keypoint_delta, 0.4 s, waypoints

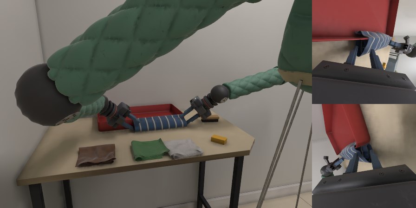R 147 379 1041, -76 64 12, 65 76 4, 34. L -105 378 966, 66 62 43, 69 -72 -2, 37. Base. Camera 417, 0 28 96, 100 0 0

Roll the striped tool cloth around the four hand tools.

R495504501500501500500501500 L508504502 B500500500
